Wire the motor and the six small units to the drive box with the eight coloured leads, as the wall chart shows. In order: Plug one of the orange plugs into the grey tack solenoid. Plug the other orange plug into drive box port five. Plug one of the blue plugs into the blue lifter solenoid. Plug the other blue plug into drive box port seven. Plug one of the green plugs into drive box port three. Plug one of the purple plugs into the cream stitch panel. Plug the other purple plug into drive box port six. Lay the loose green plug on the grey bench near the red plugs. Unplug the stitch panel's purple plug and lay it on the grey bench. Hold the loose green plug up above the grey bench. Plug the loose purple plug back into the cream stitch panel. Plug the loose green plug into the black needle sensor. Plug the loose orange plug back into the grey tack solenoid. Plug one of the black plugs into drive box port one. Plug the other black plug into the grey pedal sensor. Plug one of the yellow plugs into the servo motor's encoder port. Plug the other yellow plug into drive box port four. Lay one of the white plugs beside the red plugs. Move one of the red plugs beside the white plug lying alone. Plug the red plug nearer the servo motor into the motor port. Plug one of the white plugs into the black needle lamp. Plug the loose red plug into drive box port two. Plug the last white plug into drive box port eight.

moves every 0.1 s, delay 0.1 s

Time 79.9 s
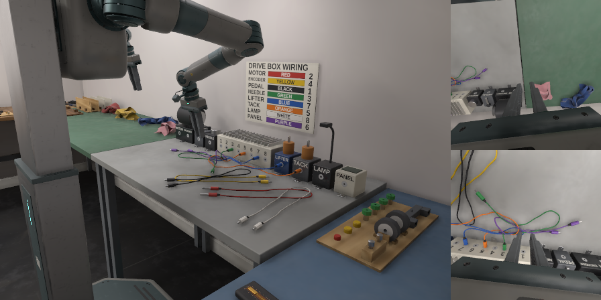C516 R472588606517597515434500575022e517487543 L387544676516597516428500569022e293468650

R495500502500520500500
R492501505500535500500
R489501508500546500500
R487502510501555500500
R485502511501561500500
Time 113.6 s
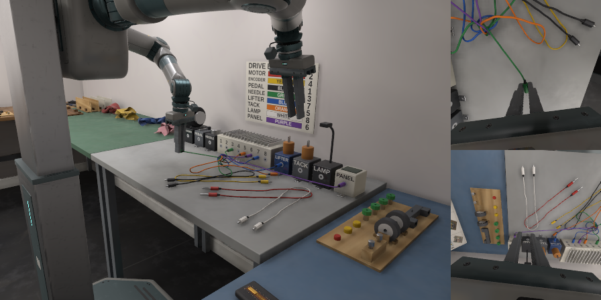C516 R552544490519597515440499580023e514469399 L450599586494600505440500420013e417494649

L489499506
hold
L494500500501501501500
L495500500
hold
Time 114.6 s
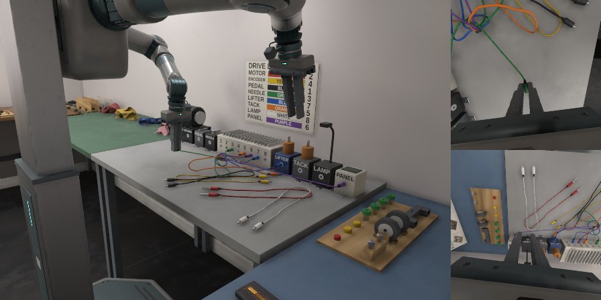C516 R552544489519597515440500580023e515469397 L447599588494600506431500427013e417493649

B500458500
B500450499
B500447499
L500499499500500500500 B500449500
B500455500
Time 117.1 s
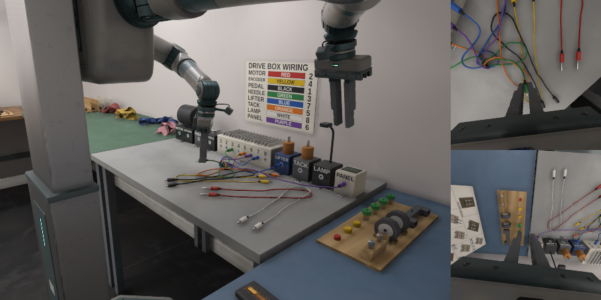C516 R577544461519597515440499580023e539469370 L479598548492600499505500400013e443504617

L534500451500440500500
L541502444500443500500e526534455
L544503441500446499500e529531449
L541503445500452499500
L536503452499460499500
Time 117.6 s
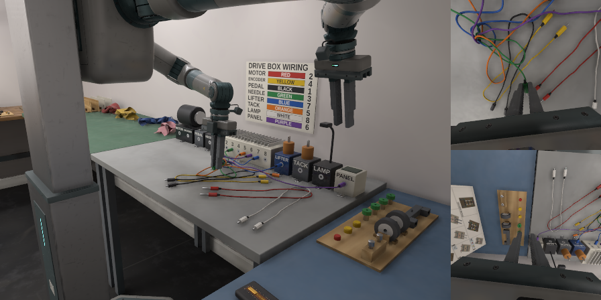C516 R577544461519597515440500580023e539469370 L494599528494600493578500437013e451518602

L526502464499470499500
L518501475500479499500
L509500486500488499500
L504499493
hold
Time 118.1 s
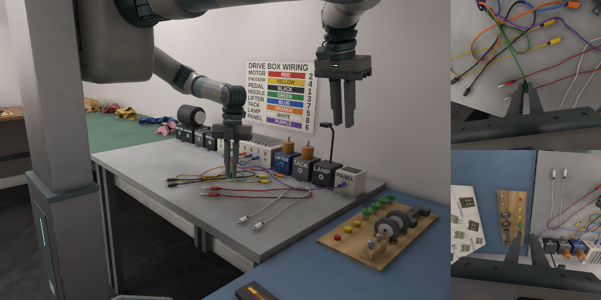C516 R577544461519597515440500580023e539469371 L505600514498600492597500475013e457525588

hold
L499499499
hold
L499499498
L498499496
L498499494
L498499493
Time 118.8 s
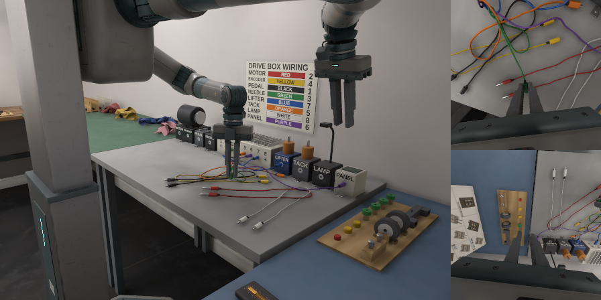C516 R577544461519597515440499580023e539469370 L505600513498600492597500477013e457525587

L498499492
L497499492
L497499492
L497499492
L498499492
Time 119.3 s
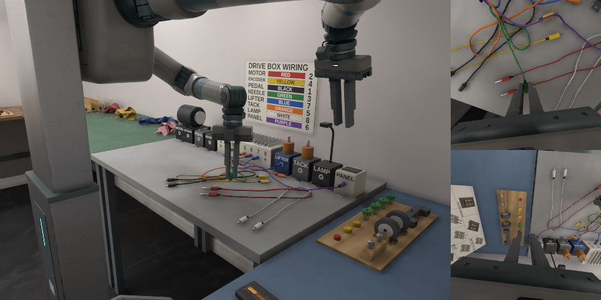C516 R577544461519597515440499580023e539469370 L505600510499600492597500477013e458526585

L498499492
L498499492
L498498492
L498498492
L498499492
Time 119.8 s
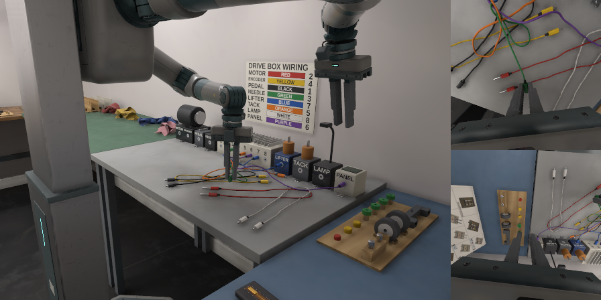C516 R577544461519597515440499580023e539469370 L505600507498600492597500477013e459526583

L497499492
L497499492
L497499492
L498499492
L498499493
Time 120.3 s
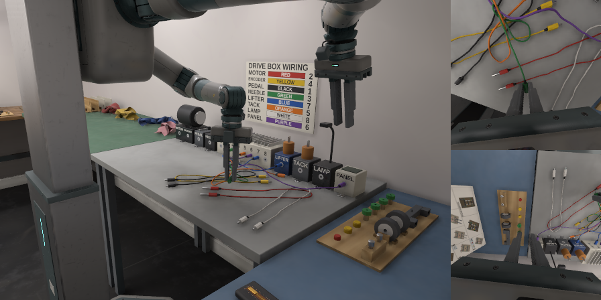C516 R577544461519597515440499580023e539469370 L504600504498600492597500477013e460527581

L498499493
L498499493
L498499493
L498499493
L497499493
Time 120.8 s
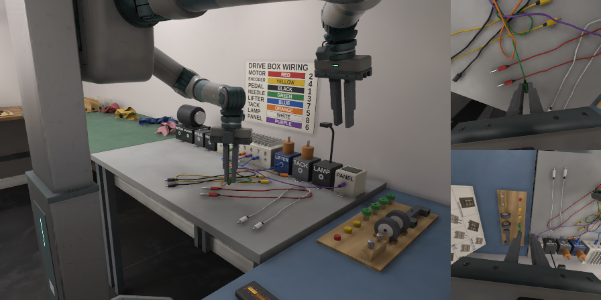C516 R577544461519597515440499580023e539469371 L504600501498600491597499477013e461527579

L497499493
L497499492
L498499493
hold
hold
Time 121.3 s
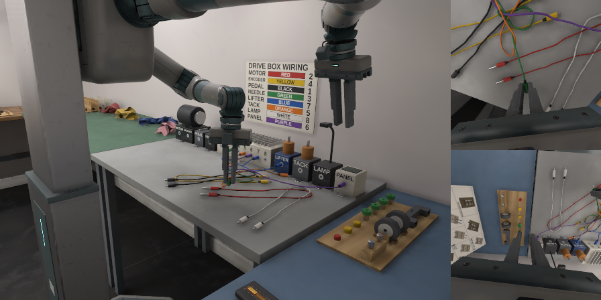C516 R577544461519597515440499580023e539469371 L503600498499600492597499477013e461528577

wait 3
L498499500
L496499499500501500500
L494499497
L493499496500502500500
L493499496500502500500
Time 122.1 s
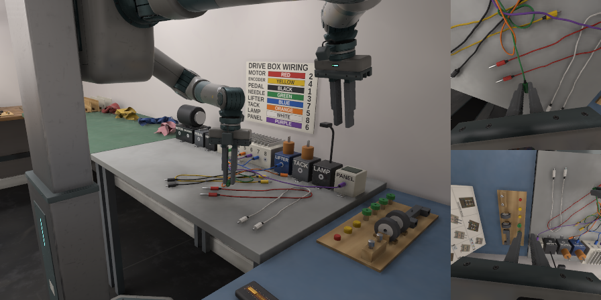C516 R577544461519597515440499580023e539469371 L503600497498600492597500476013e461528576

L493500496500502500500
L493500496500502500500
L492499495500502500500
L492499495499502500500
L492499496499502500500
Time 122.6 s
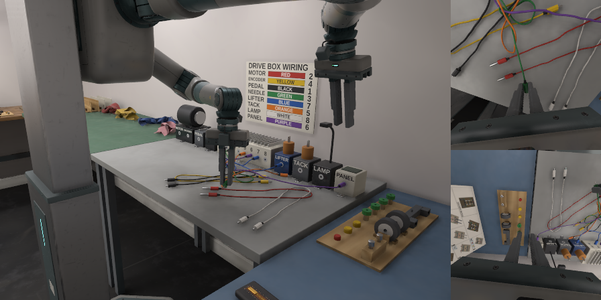C516 R577544461519597515440499580023e539469371 L500600495498600492596500474013e461529576

L493500496500502500500e502498499
L493499496500503500500
L493499496
L493499496500502500500
L493499496500502500500
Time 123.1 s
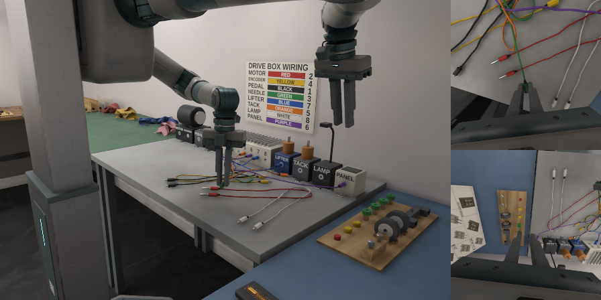C516 R577544461519597515440499580023e539469371 L498600494498600492595500470013e462529575

L492499496500502500500
L492499496500503500500
L492500495
L493500495500502500500
L493500495500502500500
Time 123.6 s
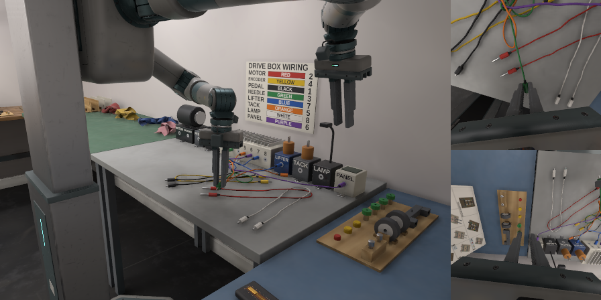C516 R577544461519597515440499580023e539469371 L495600492497600492594500467013e462529575

L493499496500502500500
L493499496499502500500
L492499495499502500500
L492499495500503500500
L492500495
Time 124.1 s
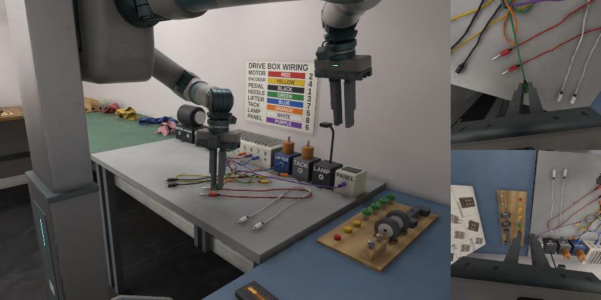C516 R577544461519597515440499580023e539469371 L493600490497600492594500465013e461530574

L493500495500502500500
L493500495499502500500
L493499496499502500500
L493499496500502500500
hold
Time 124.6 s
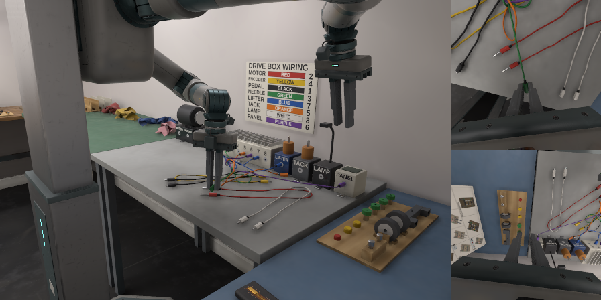C516 R577544461519597515440499580023e539469371 L491601488497600492592500462013e461530573

L497499498500501500500
hold
hold
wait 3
L504499497496497501500
L511498494493494502500
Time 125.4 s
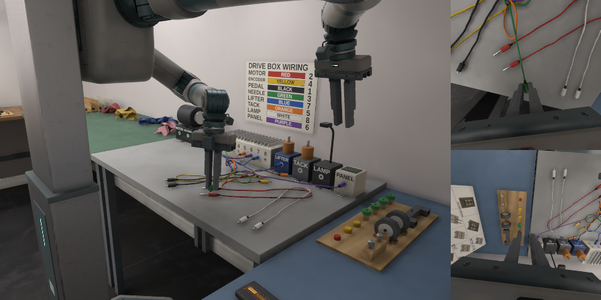C516 R577544461519597515440499580023e539469371 L490601488497600492592500460013e462530573

L520498491490489503500
L527498488489486504500
L533498485489483503500
L535498481489482502500
L533498476489483501500
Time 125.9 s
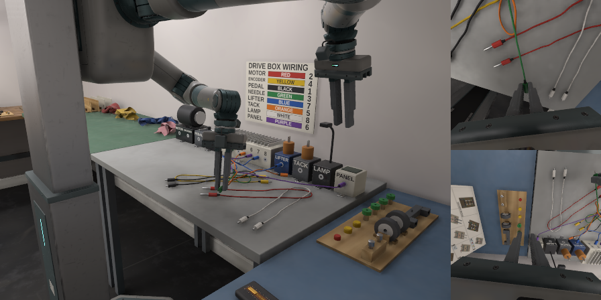C516 R577544461519597515440500580023e539469371 L498600484494598479597500474013e460533572

L530498471489484501500
L527498467492486500500
L525498465495487500500
L521499467498489499500e510500469
L518499472499490499500
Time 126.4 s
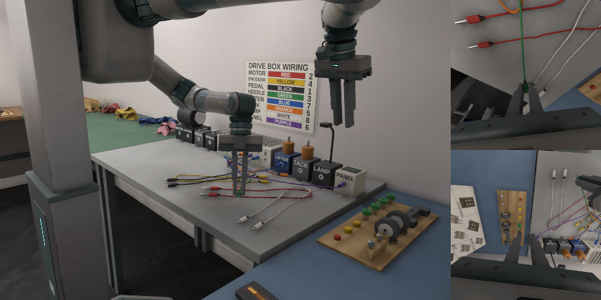C516 R577544461519597515440500580023e539469371 L511600473498594466600501496013e460536563

L513499479500492499500
L509498485
L504498491
hold
L499499497499499500500
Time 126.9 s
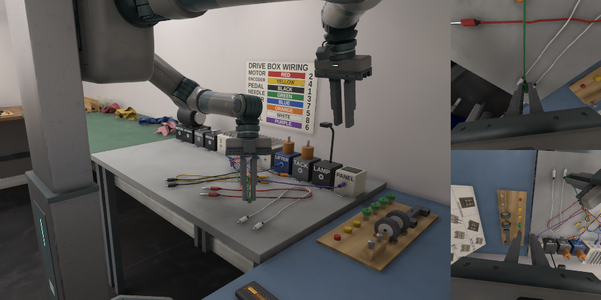C516 R577544461519597515440500580023e539468371 L517600465502594466600500506013e463536555

hold
hold
hold
Le504495501
Le510486505
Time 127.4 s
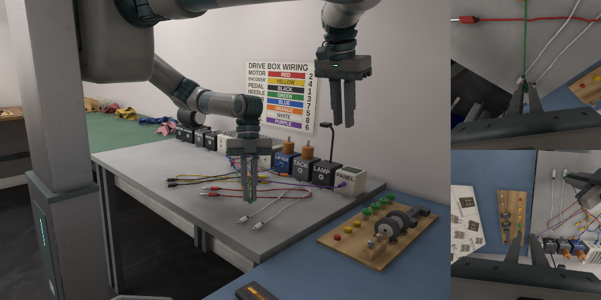C516 R577544461519597515440499580023e539468371 L517600464502594465600500507013e463536555

Le516478508
Le519473509
Le519471508
L500499499498500500500e514476508
L504499498492499499500e504490511
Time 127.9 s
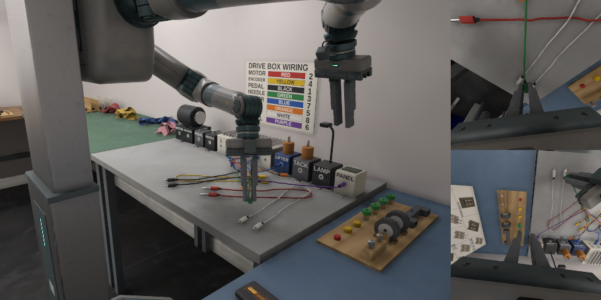C516 R577544461519597515440500580023e539468371 L518600464502594466600500507013e470526559

L510498497487497499500
L517498496483494499500
L524497495481493498500
L528498494481491497500
L531498493481491496500
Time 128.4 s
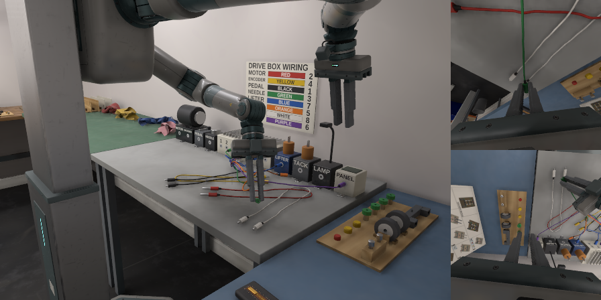C516 R577544461519597515440500580023e539469371 L524599463506586449599501512013e467528563

L532498493481491496500
L532497493484491496500
L532497493489492497500
L531497493494492498500
L527498493498494499500
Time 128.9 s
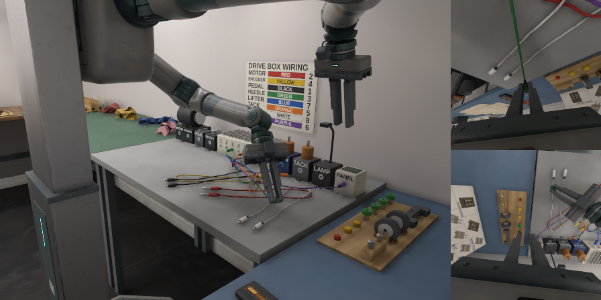C516 R577544461519597515440500580023e539469371 L537599461516572433597500524013e462535561

L522498493500495499500
L516498495500496499500
L510498496
L505498498
hold
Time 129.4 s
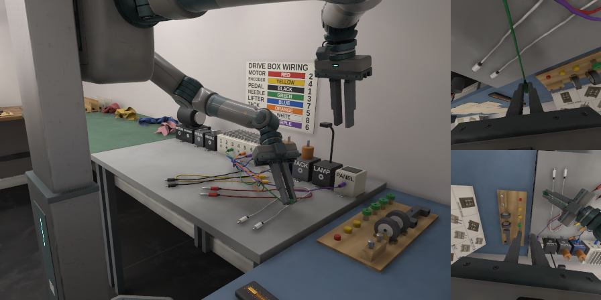C516 R577544461519597515440499580023e539469371 L546599459521572434595500530013e465534555

hold
hold
L498499499500500500500
L498499499
L497499499
L495498497
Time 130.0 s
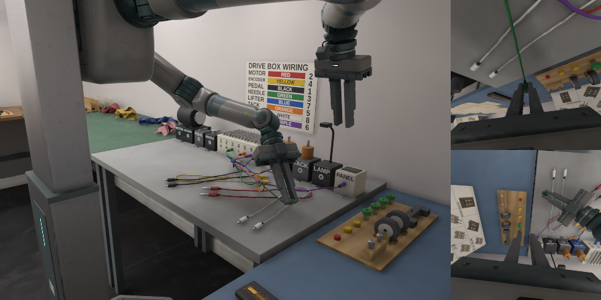C516 R577544461519597515440499580023e539469371 L546599459521572434595500531013e465534554

L494498496500501500500
L492499495
L492499495
L492499495500502500500
L492499495
